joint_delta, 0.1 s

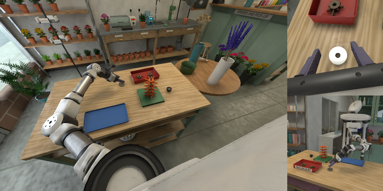R joints -45 79 80 76 72 64 47, 893 -73 63, 22 -67 -71, -95 -32 0, 70. Torso joints 633. Base. Camera 243 -28 563, 62 -24 -75, -36 -93 0

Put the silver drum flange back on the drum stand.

R500479512493510487517500
